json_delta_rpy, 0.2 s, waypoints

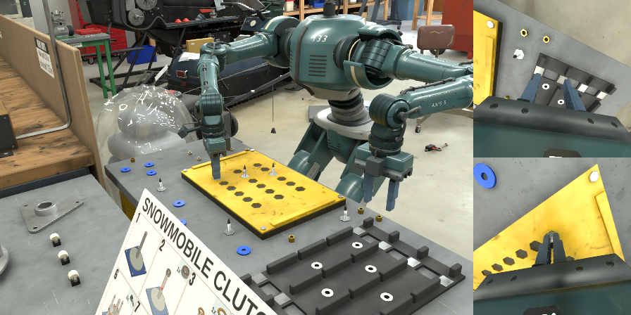R 510 62 37, 0 0 -100, -32 -95 0, 6. L 348 513 94, 1 -1 -100, -18 98 -1, 44. Base. Camera 1050 1072 585, -47 -78 -40, -84 54 -5

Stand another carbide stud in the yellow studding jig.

{"right": {"position": {"x": 0.0, "y": -0.1, "z": 0.1}, "grip": 0.20}, "left": {"position": {"x": 0.3, "y": -0.1, "z": -0.2}}, "base": {"forward": -0.1, "left": 0.0, "turn_left": 0.0}}
